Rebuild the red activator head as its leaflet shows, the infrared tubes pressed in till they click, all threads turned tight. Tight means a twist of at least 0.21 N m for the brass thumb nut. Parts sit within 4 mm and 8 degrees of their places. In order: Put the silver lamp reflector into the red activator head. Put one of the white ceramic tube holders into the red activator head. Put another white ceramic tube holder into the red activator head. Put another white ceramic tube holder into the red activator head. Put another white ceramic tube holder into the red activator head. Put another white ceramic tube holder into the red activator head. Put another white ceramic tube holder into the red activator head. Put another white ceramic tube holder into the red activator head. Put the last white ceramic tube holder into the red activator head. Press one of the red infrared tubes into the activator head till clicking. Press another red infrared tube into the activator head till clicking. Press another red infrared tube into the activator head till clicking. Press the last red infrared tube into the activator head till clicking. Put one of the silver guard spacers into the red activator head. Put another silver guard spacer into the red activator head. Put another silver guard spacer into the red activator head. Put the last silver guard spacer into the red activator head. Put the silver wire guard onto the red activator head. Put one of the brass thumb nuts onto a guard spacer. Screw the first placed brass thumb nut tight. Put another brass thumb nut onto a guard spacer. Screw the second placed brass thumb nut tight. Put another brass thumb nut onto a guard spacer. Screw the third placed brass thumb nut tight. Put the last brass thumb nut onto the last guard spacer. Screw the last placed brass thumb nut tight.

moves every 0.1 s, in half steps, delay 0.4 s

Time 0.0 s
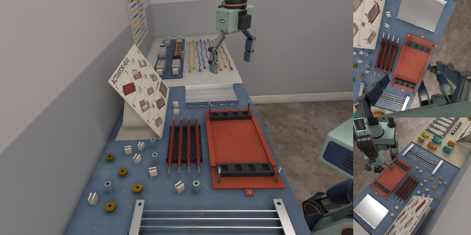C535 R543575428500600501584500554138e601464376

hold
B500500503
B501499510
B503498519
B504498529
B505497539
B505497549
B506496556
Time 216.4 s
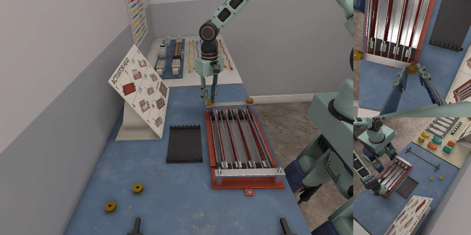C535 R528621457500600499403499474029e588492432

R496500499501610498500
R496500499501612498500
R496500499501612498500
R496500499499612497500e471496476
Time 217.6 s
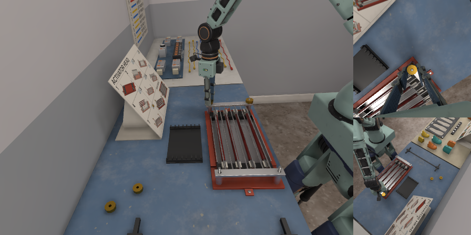C535 R528621457500600500562500578029e568486414

R497498503501610498500
R497498503503612499500
R497498503503612499500
R497498503501610498500
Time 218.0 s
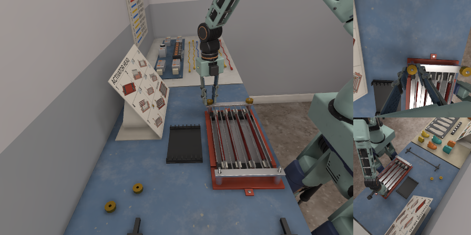C535 R528621457500600500598500518029e563486410

R497498503501612498500
R497498501501610498500e472512474
R499498502501610498500
R499498502501610498500
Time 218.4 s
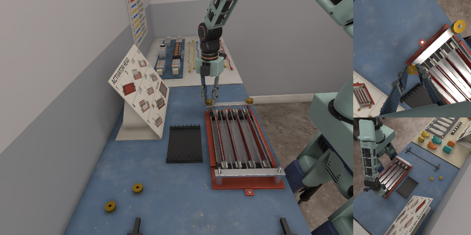C535 R528621457500600499573500431029e555488402

R499498502499612497500
R497498501499610497500
R497498501501608498500
R497498501500610500500
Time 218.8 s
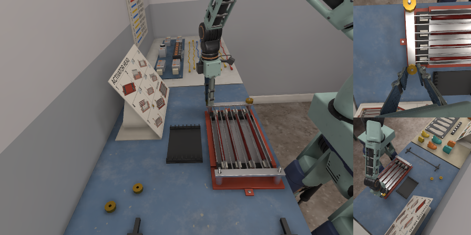C535 R528622457500600500498500400029e550491397

R497498501500610500500
R497498501501602498500
R497498501500564500500
hold
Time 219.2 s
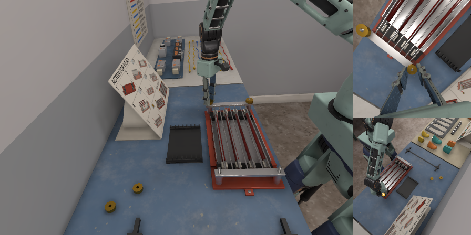C535 R528622457500600499432500427029e545495392

hold
R497498501500500500500
hold
hold
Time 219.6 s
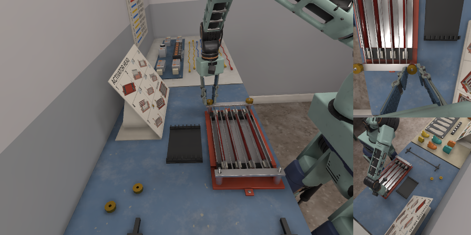C535 R528622457500600499403499478029e540499388

R497498501500498500511
hold
hold
hold
R503500499500492500500
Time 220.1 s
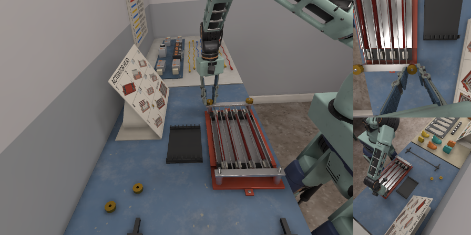C535 R528622457500600499402499478029e540499388

R501500498500454500500
R500500500500412500500
R500500500500394500500
R500500500500390500500
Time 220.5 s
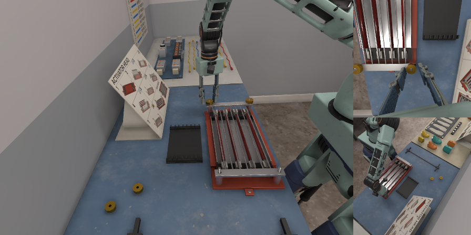C535 R528621457500600499403499477040e540499388

R500500500500390500500
R500500500500392500500
R500500500499390502500
R500500500499390502500
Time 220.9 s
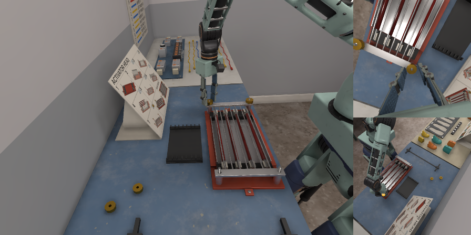C535 R528621457500600499429500430040e543496391

R500498500500390500500
R501500498500392500500
R500500500499390502500
R502500501499390502500
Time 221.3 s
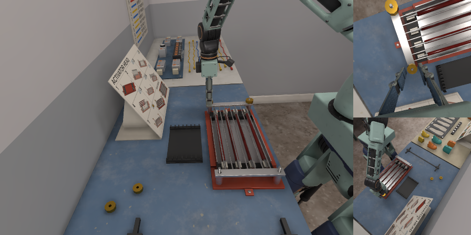C535 R528621457500600500503500400040e549491397

R502500501500392500500
R500500500500392500500
R498500499498390499500
R500500500500392500500e534494533
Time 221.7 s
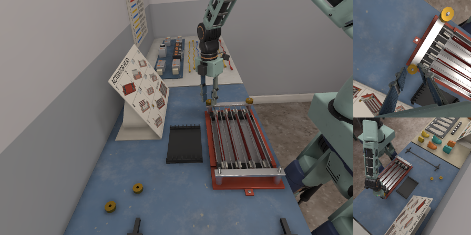C535 R528621457500600500576500435040e555488402

R500500500499392502500
R500498500499392502500
R500498500500392500500
R501500498500390500500
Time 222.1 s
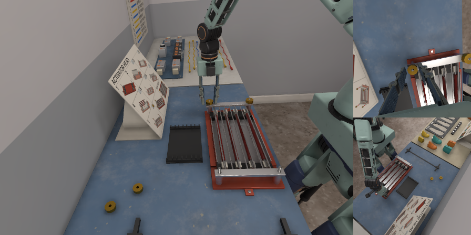C535 R528621457501600500597499523040e563486410

R501502498498392499500
R500502500498390499500
R499500502499392502500
R500500500499392502500
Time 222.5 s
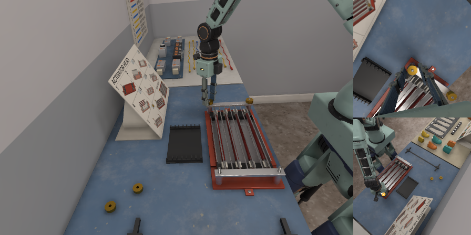C535 R528621457500600501549499587040e570486416

R501500498500392500500
R500500500500390500500
R500500500499392502500
R500500500499390502500
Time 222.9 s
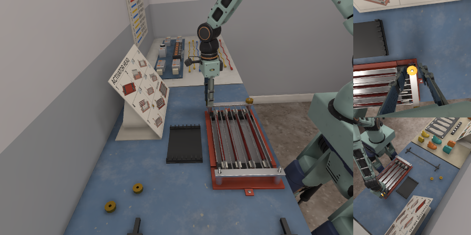C535 R528621457500600500468500595040e577487422

R501500498500390500500
R500500500500392500500
R500500500499392502500
R500500500497392501500
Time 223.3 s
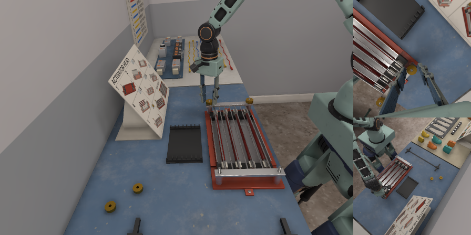C535 R528621457499600500408499540040e583489428

R500502500500390500500
R500500500500396500500
R501500498500436500500
hold
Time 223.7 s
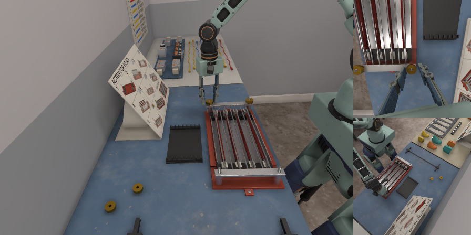C535 R528621457500600500408500460040e589493433

hold
R500500500500500500480
hold
hold
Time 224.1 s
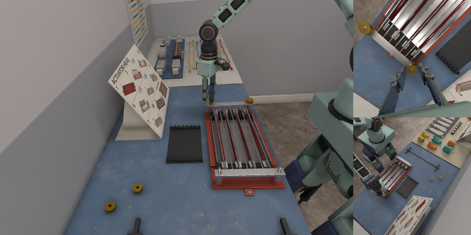C535 R528621457500600500446500416040e592495436

R500500500
hold
hold
hold
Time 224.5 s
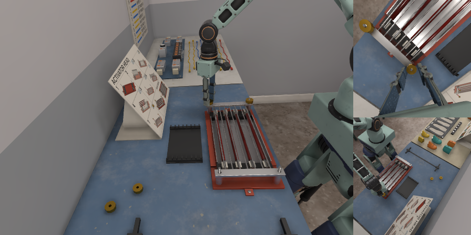C535 R528621457500600500447500415029e592495437

hold
R499500497500548500500
R499500497500594500500
R499500497500608500500e478484479
R499500497500608500500
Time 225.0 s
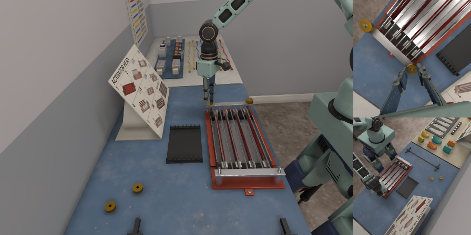C535 R528621457500600500447500415029e592495436

R499500497500612500500
R497500497500610500500
R497500497500610500500
R496500499500612500500
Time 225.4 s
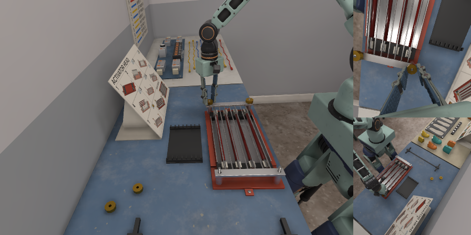C535 R528621457500600500407500464029e589493433

R496500499501610498500
R496500499501610498500
R496500499500610500500
R496500499500610500500
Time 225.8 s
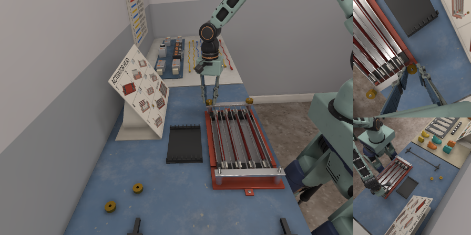C535 R529621457499600500416499554029e581488426

R496500500500610500500
R496500500500610500500
R496500500501612498500
R496500500499612497500
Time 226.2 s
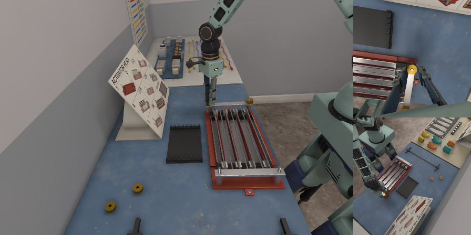C535 R529621457499600500474499596029e576487421

R495500502500610500500
R495500502502610501500
R497498503502610501500
R497498503502610501500
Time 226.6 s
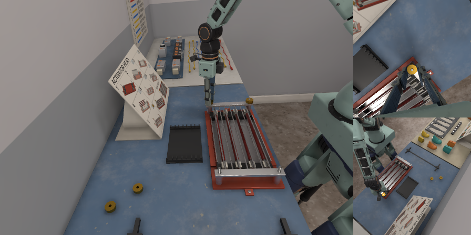C535 R529621457500600500553500585029e569486415

R497498503501610498500e473506476
R497498503501612498500
R497498503501612498500
R497498503503610499500
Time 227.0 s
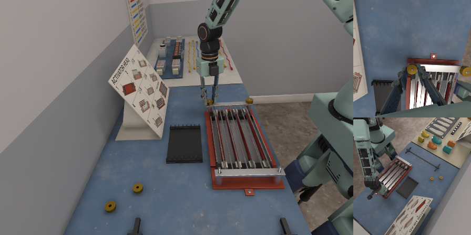C535 R528621457500600500600500508029e562486408

R499498504501610498500
R499498504501610498500
R499498502501610498500
R499498502501612498500
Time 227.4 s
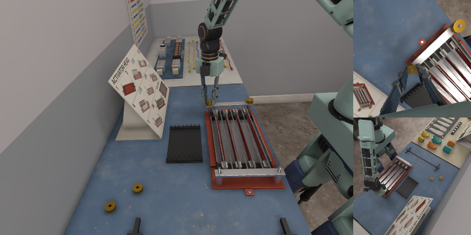C535 R528622457500600499573500431029e556488403

R499498502499608497500
R499498502499608497500
R499498502499610497500
R497498501501610498500
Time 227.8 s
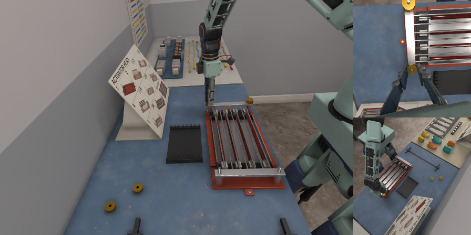C535 R528622457499600500497500400029e550491397

R497498501501610498500
R497498501501602498500
R497496501501562498500
R497496501502522501500
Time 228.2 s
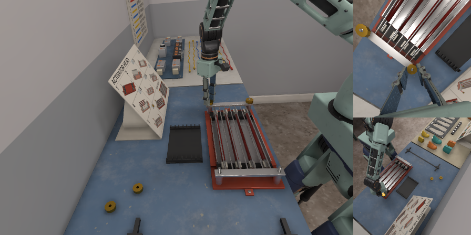C535 R528622457500600499432499427029e545495392

hold
R497496501500500500500
hold
hold
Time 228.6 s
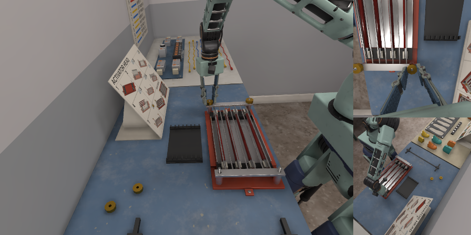C535 R528622457500600499403500478029e540499388

R497496501500498500511
hold
hold
R501502498
R501502498500492500500
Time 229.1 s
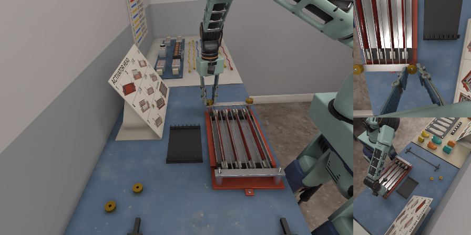C535 R528622457500600499402500478030e540499388

R501502498500454500500
R502500501500412500500
R502500501500394500500
R500500500500392500500
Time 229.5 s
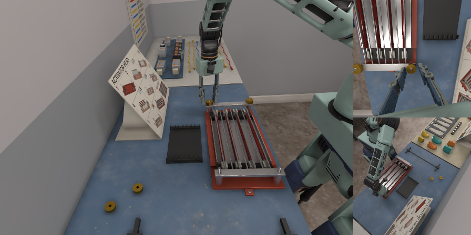C535 R528621457500600499403500477040e540499388

R501500498500390500500
R500500500499390502500
R500500500499390502500
R500500500500390500500
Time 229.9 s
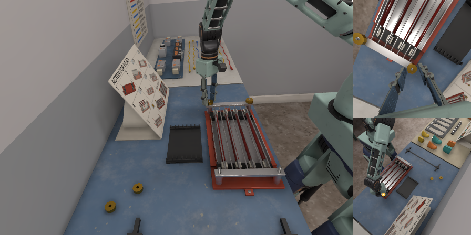C535 R528621457500600500444500417040e545495392

R501498498500390500500
R500500500499390502500
R500500500499392502500
R500500500500392500500
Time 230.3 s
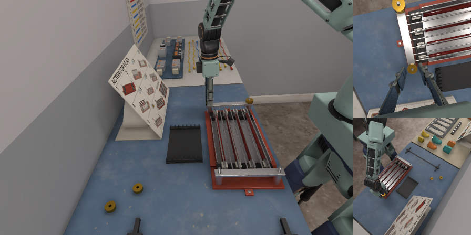C535 R528621457500600500513500401040e549491397

R500500500500390500500
R500500500500390500500e534490533
R500500500500390500500
R500498500499392502500
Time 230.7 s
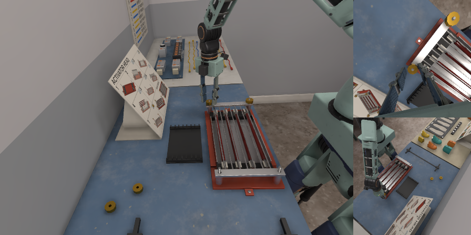C535 R528621457500600500588500452040e557488403

R500500500497392501500
R502500501498392499500
R500500500500390500500
R498500499499392502500
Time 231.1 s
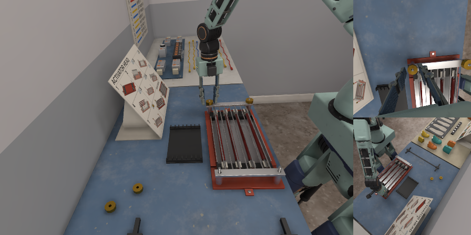C535 R528621457500600501594500534040e564486410

R501500498499392502500
R502500501500392500500
R500500500500390500500
R500500500500390500500
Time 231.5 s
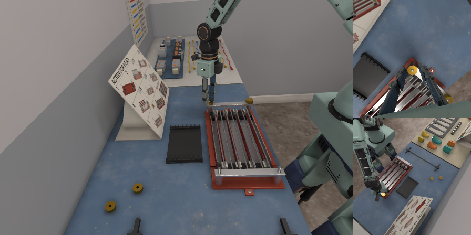C535 R528621457500600500539500592040e570486416

R500500500499390502500
R501500498499390502500
R500500500500392500500
R500500500500392500500
